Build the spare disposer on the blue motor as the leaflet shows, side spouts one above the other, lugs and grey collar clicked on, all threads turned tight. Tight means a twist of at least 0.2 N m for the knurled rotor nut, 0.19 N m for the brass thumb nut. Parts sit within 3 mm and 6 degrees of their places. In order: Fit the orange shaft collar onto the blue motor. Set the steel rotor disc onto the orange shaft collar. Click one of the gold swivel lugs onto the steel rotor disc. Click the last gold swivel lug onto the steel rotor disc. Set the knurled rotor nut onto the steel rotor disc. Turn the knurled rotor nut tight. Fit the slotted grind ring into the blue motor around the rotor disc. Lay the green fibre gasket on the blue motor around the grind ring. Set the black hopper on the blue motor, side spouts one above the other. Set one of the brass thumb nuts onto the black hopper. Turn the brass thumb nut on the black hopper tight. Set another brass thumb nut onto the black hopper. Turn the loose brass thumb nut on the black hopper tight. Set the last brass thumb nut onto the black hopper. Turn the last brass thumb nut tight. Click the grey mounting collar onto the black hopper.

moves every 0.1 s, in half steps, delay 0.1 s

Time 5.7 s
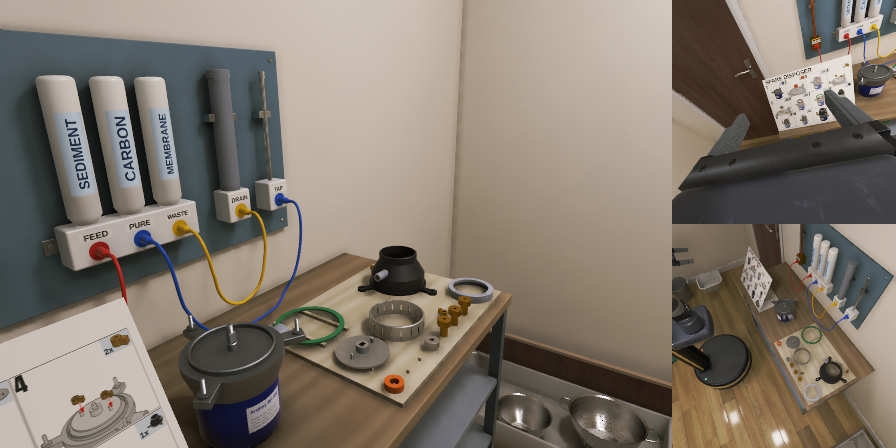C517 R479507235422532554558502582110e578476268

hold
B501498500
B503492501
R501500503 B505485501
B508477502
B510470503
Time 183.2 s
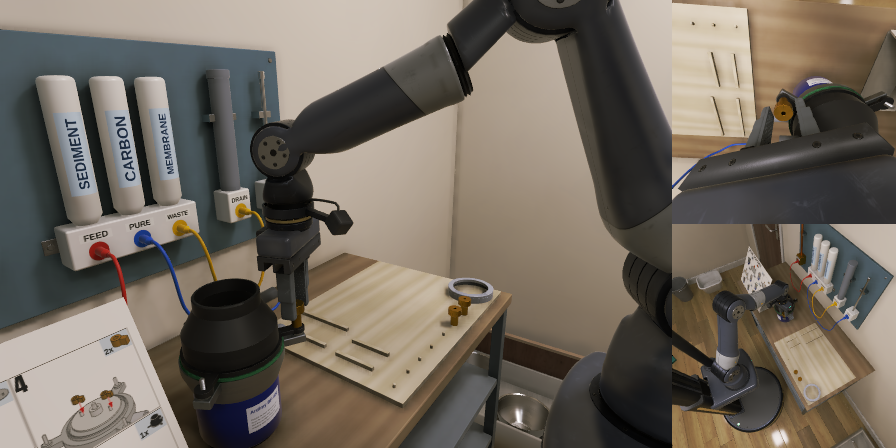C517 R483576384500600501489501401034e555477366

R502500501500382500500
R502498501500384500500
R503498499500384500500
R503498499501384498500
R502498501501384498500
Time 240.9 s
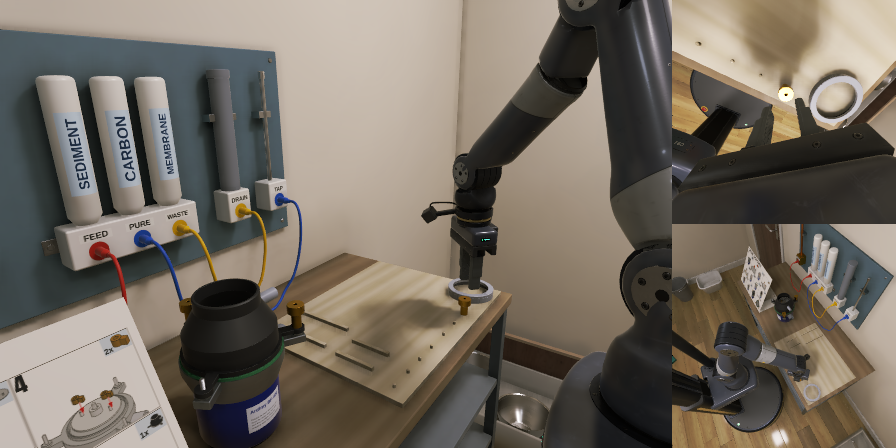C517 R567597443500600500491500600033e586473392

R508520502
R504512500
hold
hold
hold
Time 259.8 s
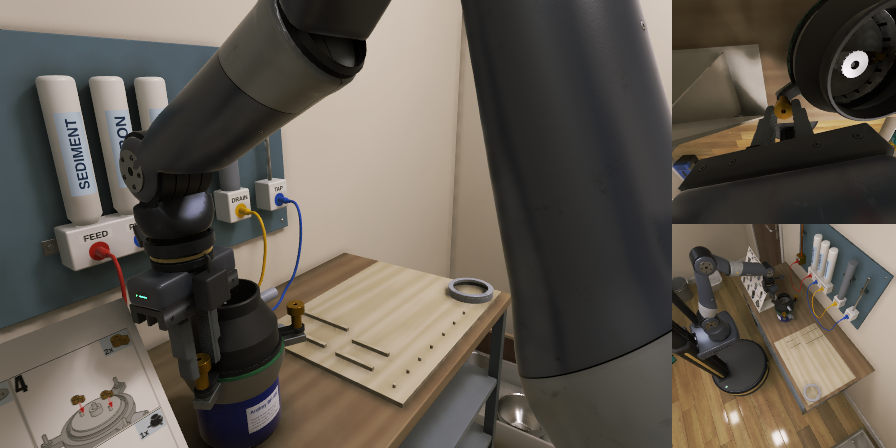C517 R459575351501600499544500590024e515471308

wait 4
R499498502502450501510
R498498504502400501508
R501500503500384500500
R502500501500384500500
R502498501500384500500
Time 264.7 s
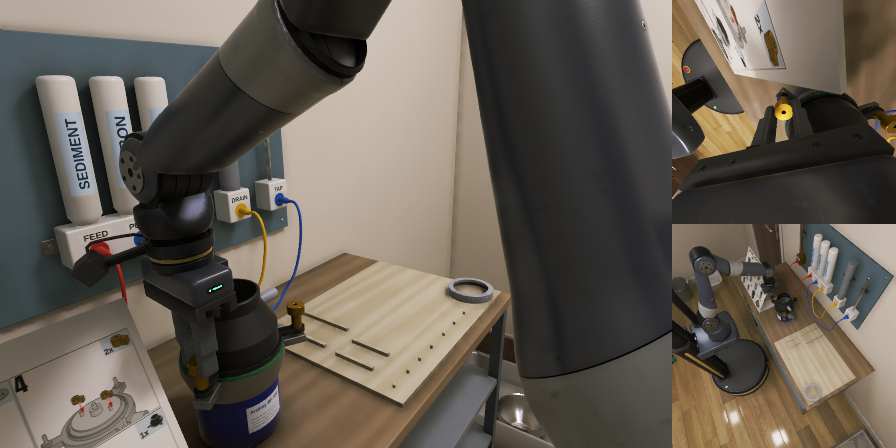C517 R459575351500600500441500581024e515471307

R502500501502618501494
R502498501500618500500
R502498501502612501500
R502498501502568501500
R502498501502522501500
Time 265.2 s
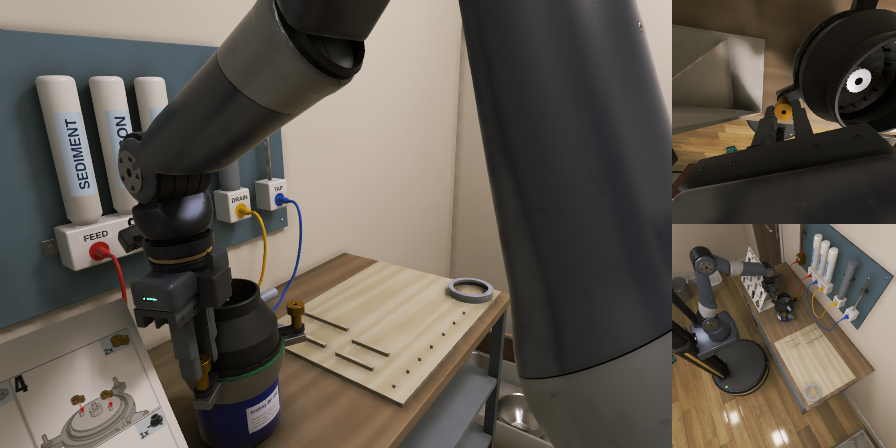C517 R459575351501600500540500592023e515472307

hold
hold
R501498503500450500510
R501498503500402500509
R502500501500384500500
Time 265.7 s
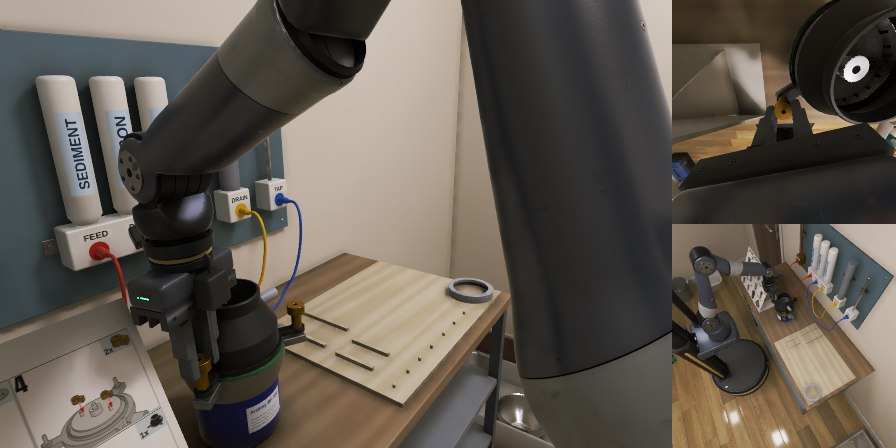C517 R459575351501600500520500598031e515471307

R501500498500382500500
R500500500500382500500
R502498501500382500500
R503498499501382498500
R503498499501390498500
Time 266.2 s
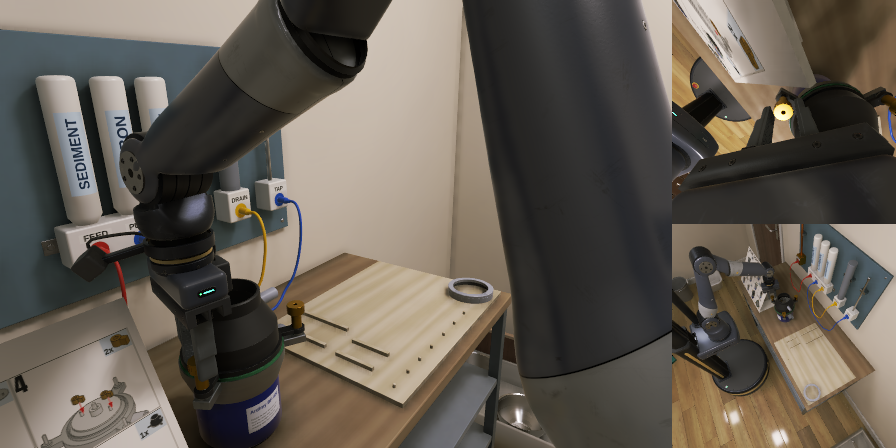C517 R459575351500600501421499561032e516471307

R502500501498432499500
R502500501
R500500500500496500500
hold
R503498499500508500487
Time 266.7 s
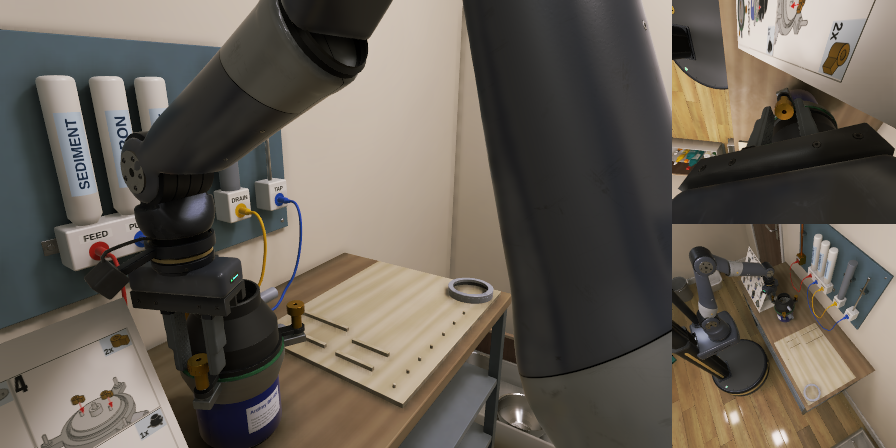C517 R459575351500600501403500524032e516471307

R503498499500550500500
R503500499500594500500
R503500499499614502500
R503500499501616503500
R502500501502618501494
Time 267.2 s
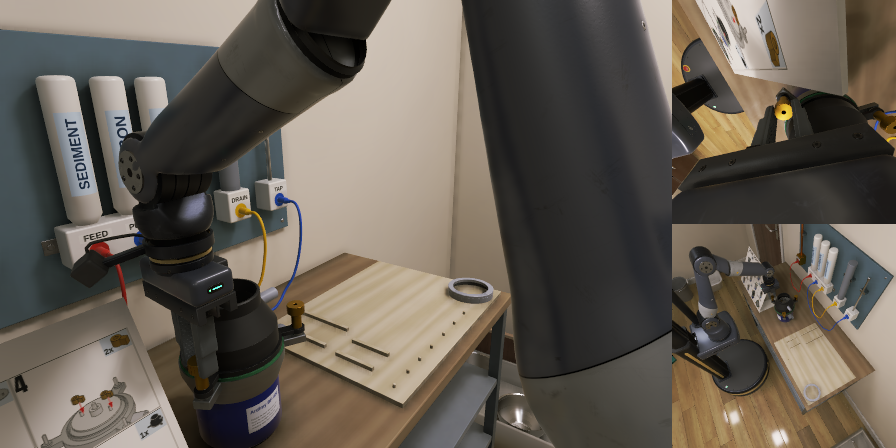C517 R459575351500600500441500581023e516471307

R502500501500618500500
R502500501500616500500
R502500501502610501500
R502500501502570501500
hold
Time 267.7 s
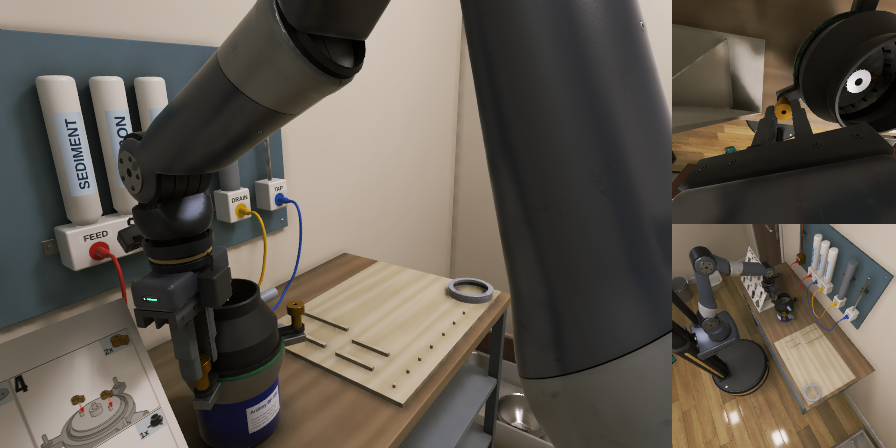C517 R459575351501600500540500592023e515471307

hold
R502500501500500500500
hold
R502500501500492500510
R502500501500450500500
R502500501500406500500
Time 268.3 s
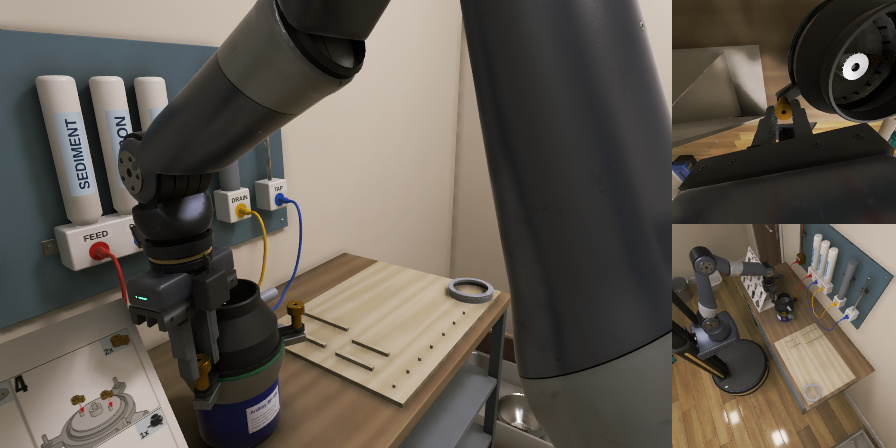C517 R459575351501600500537500593028e515472307

R502498501500388500500
R502498501500382500500
R500498500500384500500
R500500500500384500500
R503500499500382500500
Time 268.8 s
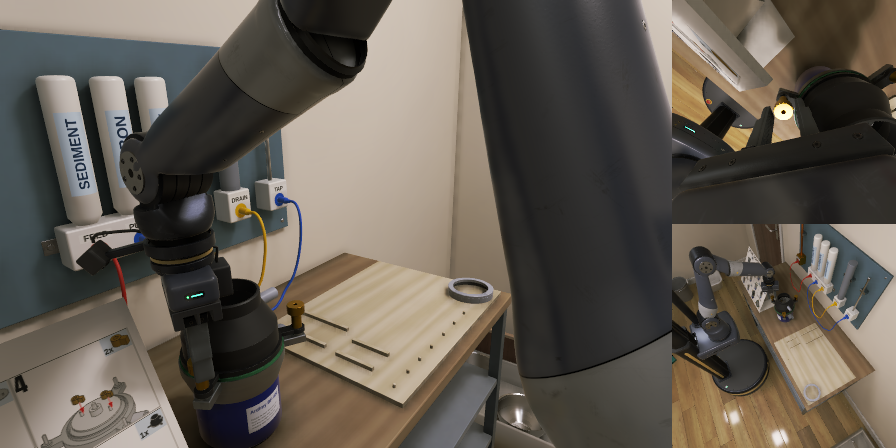C517 R459575351500600501437499577033e516471307

R503498499501390498500
R502498501501430498500
hold
hold
hold
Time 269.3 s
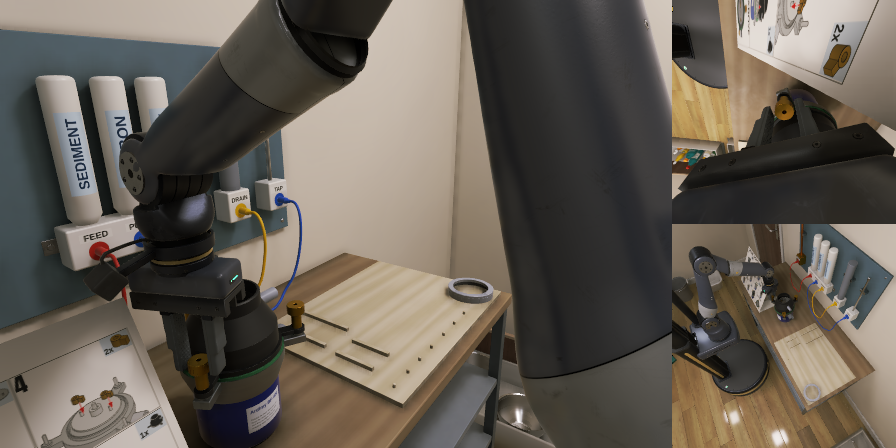C517 R459575351500600501403500524033e516471307

R501500498499550502486
R501500498499598502500
R503498499500616500500
R503498499500616500500
R503498499500616500500
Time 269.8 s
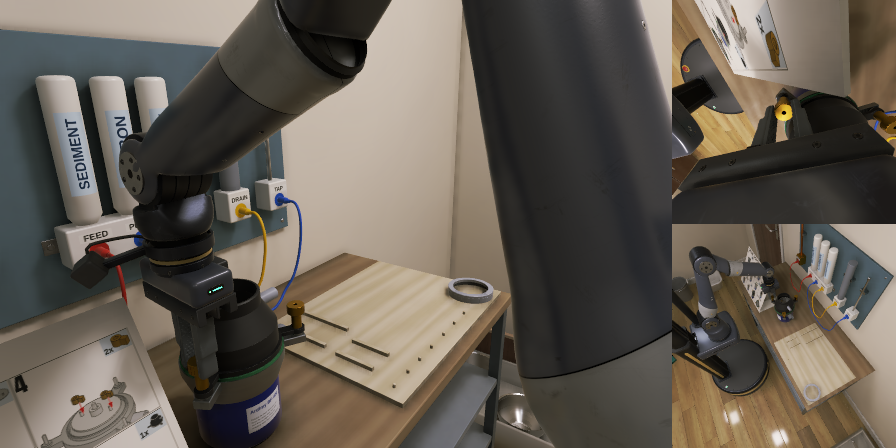C517 R459575351501600501441500581023e515471307

R503498499500618500495
R503498499502620501500
R502498501502608501500
R502498501500566500500
R502498501500526500500
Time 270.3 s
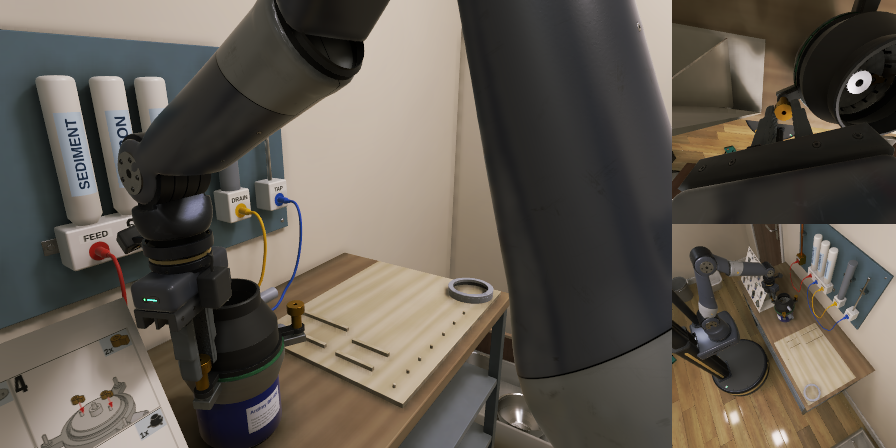C517 R459575351501600500539500592023e515472308

hold
hold
R502498501500450500510
R502498501500400500509
R502498501500384500500
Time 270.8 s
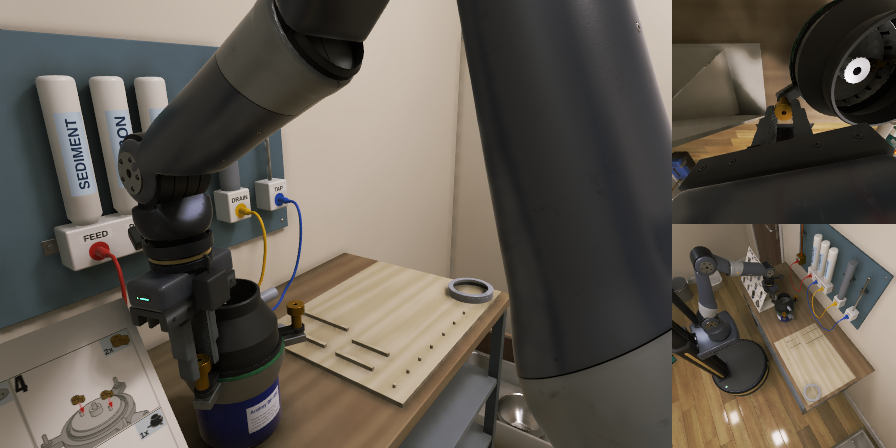C517 R459575351501600500519500598027e515472308

R503500499500382500500
R503500499500382500500
R502498501500384500500
R502498501500382500500
R502500501500390500500
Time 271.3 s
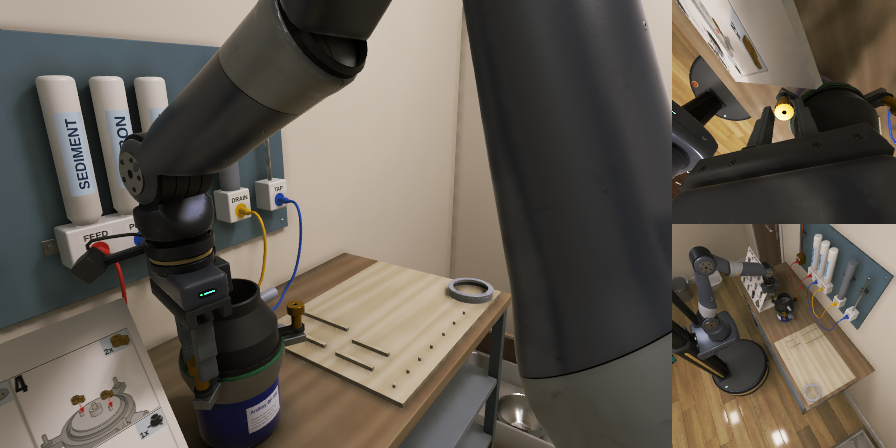C517 R459575351500600501428500569032e516471307

R501500498500432500500
hold
hold
R502498501500500500500
hold
hold
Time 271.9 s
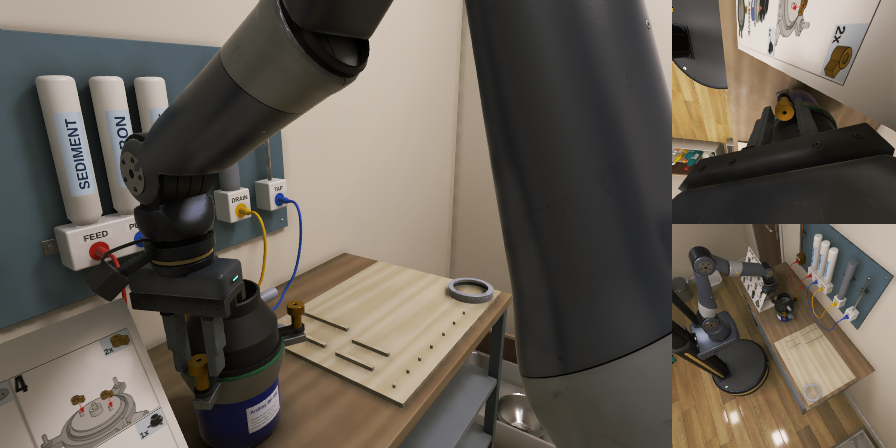C517 R459575351500600501403499523032e516471307

R502500501500550500487
R502500501500600500500
R503500499500618500500
R503500499500616500500
R503500499500618500500
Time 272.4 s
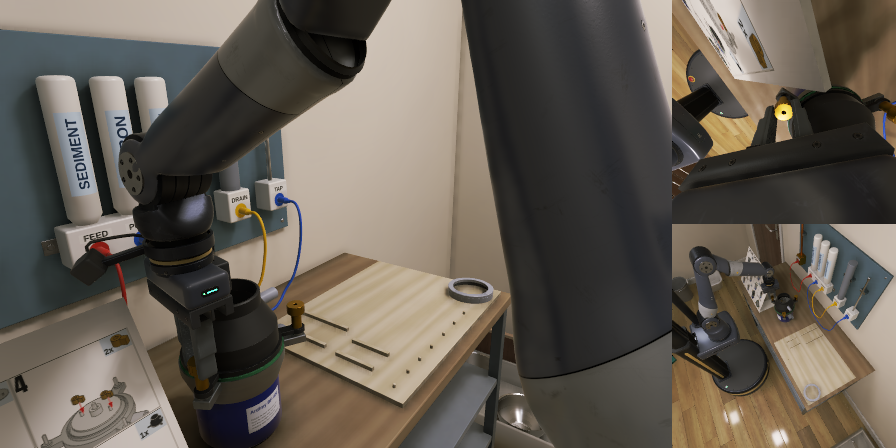C517 R459575351501600501450500587023e515471307

R503500499502618501494
R503500499502620501500
R502500501502608501500
R502500501500566500500
R502500501500524500500
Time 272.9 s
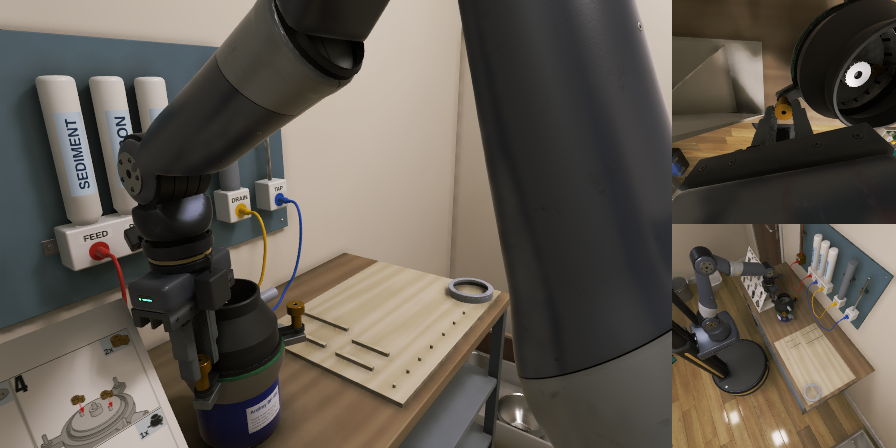C517 R459575351501600500542500591023e515472308

hold
hold
R502500501500450500510
R502500501500400500509
R502498501500384500500
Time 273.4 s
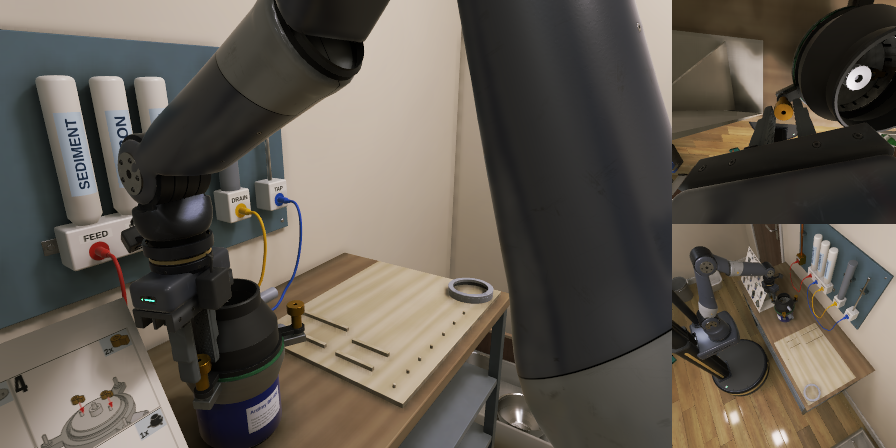C517 R459576351501600500508500600033e515472308

R502498501500384500500
R502498501500384500500
R500498500500382500500
R501498498500382500500
R503500499501390498500
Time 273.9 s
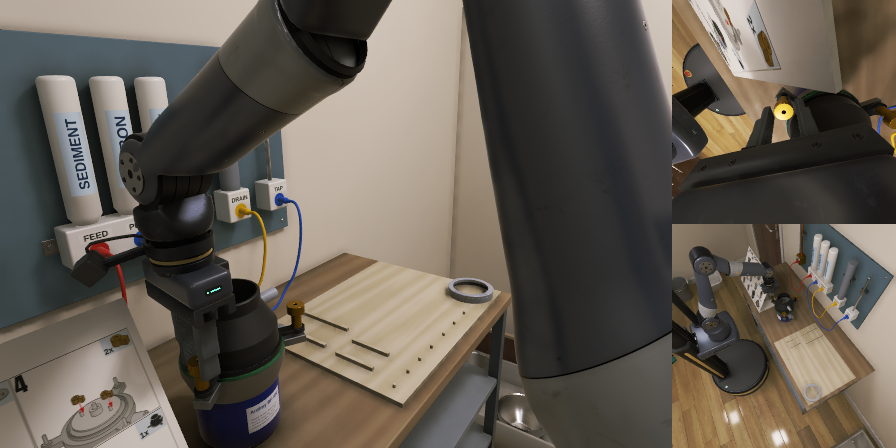C517 R459575351500600501420499560032e515471307

R502500501501434498500
R500500500500476500500
hold
hold
R503498499500550500486
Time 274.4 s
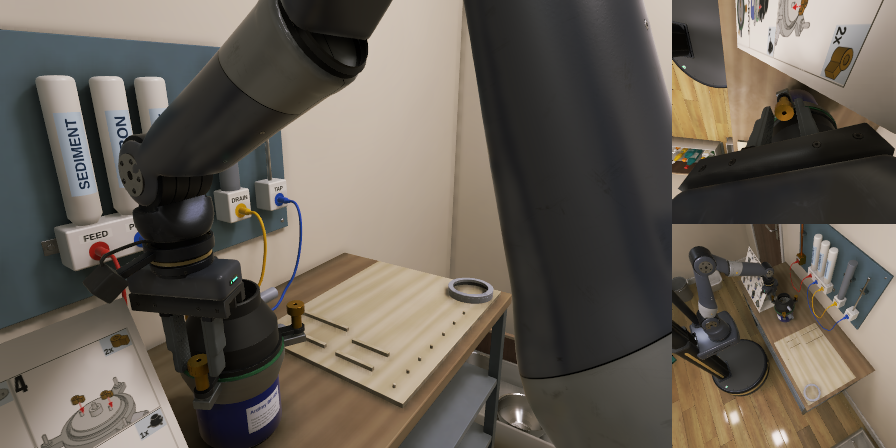C517 R459575351500600502403500523032e516471307

R503498499499600502500
R502498501499616502500
R504500500500618500500
R504500500500618500500
R504500500500618500493
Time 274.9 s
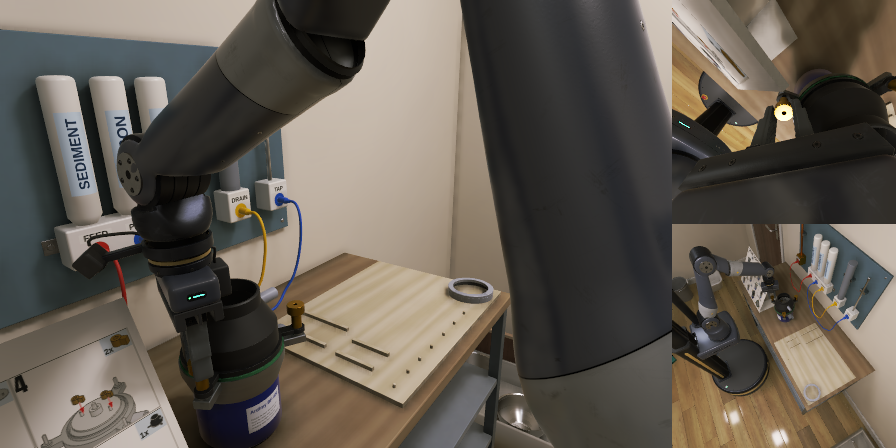C517 R459575351501600501471500596024e515471307

R504500500500616500504
R504498500500610500500
R504498500500568500500
R504498500500524500500
hold
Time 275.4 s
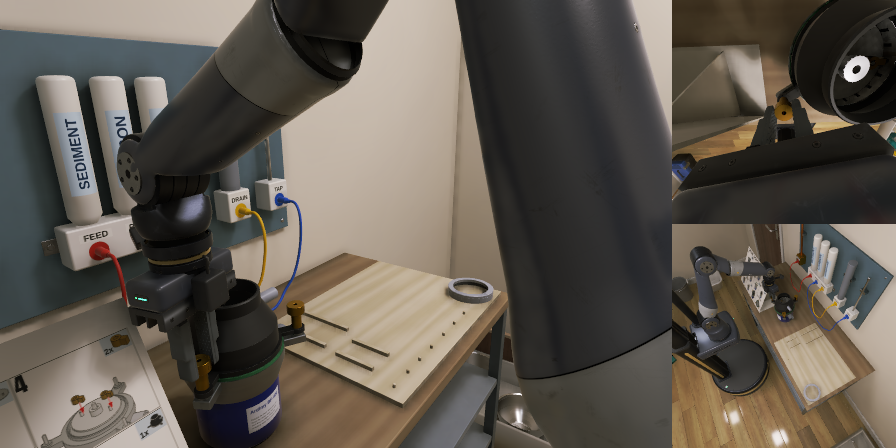C517 R459575351501600500543500590024e515472308

hold
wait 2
R504498500500450500510
R504498500500400500508
R502498501500380500500
R500500500500380500500
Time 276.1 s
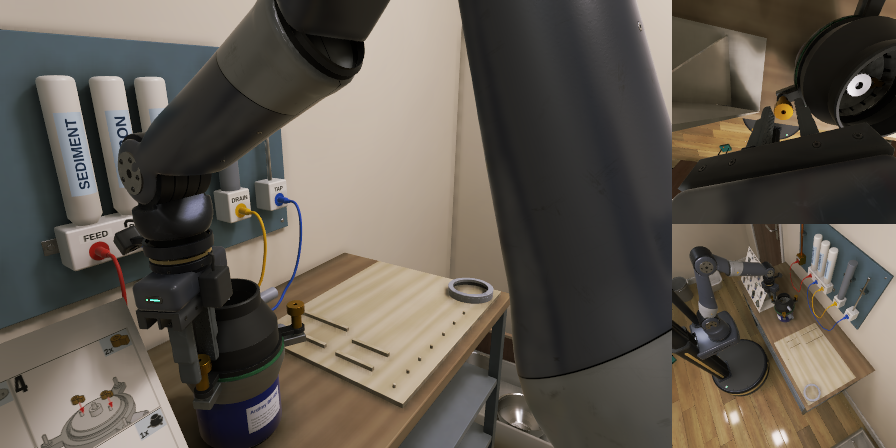C517 R459575351501600500497500600032e515471307

R500500500500382500500
R502500501500382500500
R502498501501382498500
R503498499501390498500
R501500498500432500500
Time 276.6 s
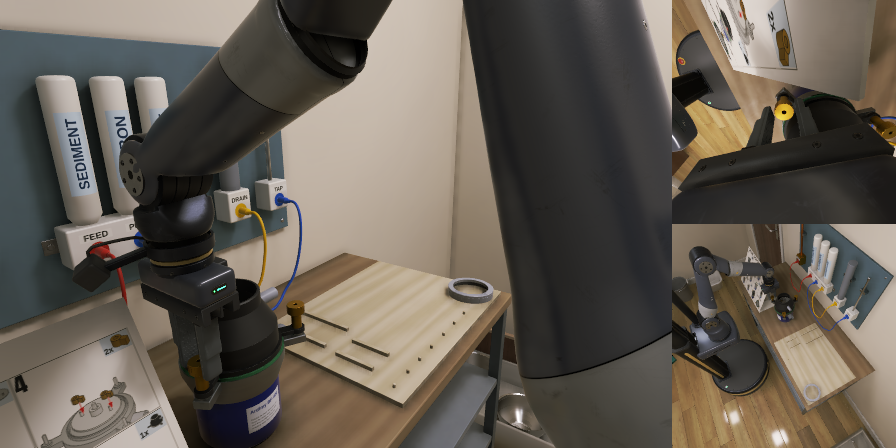C517 R459575351500600502409500542032e516471307

hold
R502498501500496500500
hold
hold
R502500501500550500486
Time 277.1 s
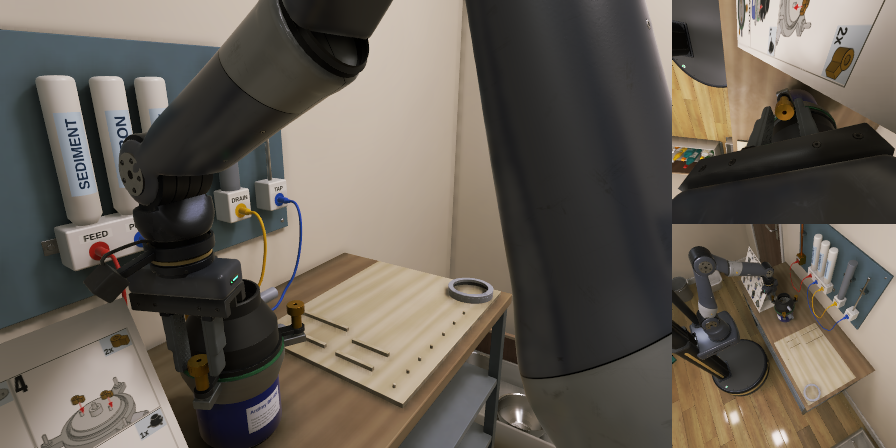C517 R459575351500600502403500522032e516471307

R502500501499600502500
R503500499499618502500
R503500499500618500500
R503500499500618500500
R503500499500616500493
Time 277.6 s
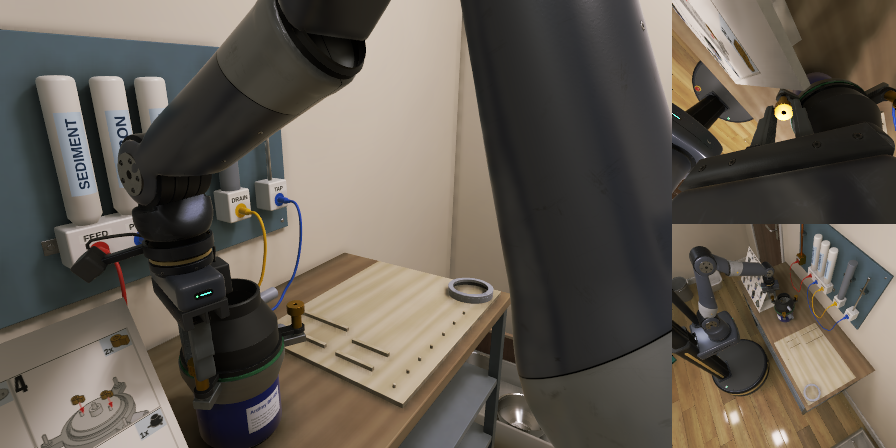C517 R459575351501600501460500592024e515472307

R503500499500616500504
R503500499500610500500
R502500501500568500500
R502500501502524501500
hold
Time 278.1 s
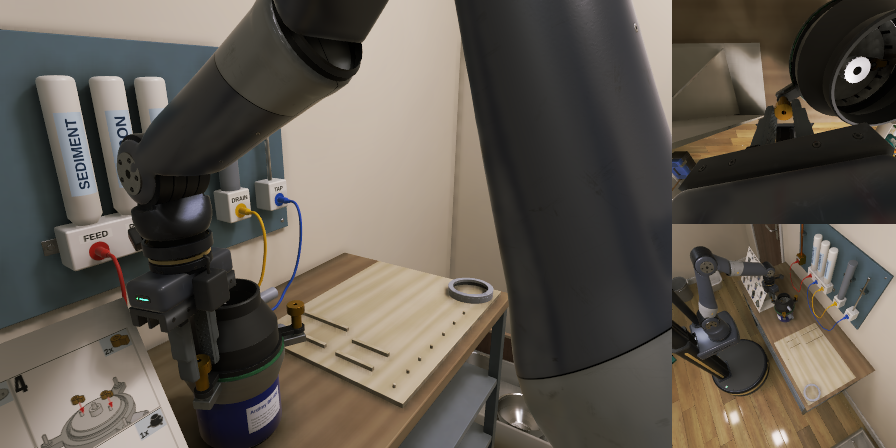C517 R459575351502600499543500590024e515472308

hold
hold
hold
R502500501500450500510
R502500501500400500508
R502498501500384500500
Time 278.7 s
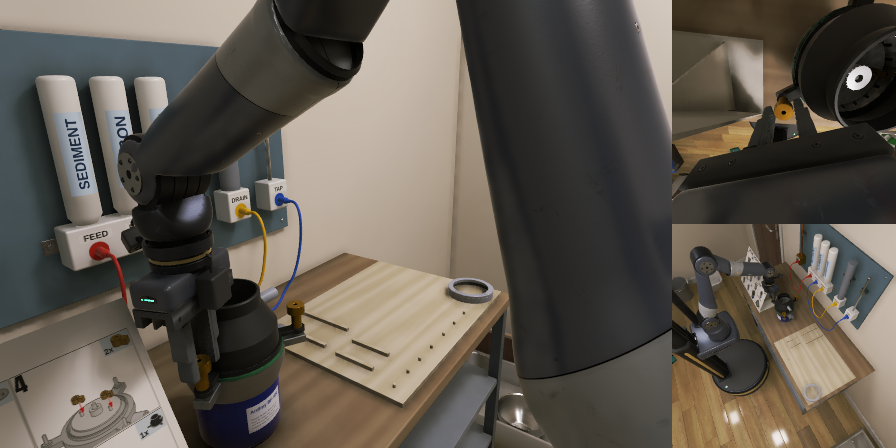C517 R459576351501600500508500600032e515472308

R502498501500382500500
R502498501500382500500
R500498500500382500500
R500498500500382500500
R503500499500390500500
